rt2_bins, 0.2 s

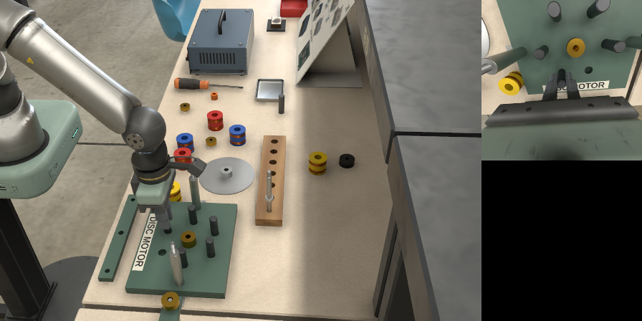R 477 -247 53, 3 0 -100, 0 -100 0, 15. Camera 726 -932 782, -10 76 -64, 99 10 -4

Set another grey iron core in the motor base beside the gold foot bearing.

0 128 128 126 128 128 128 255
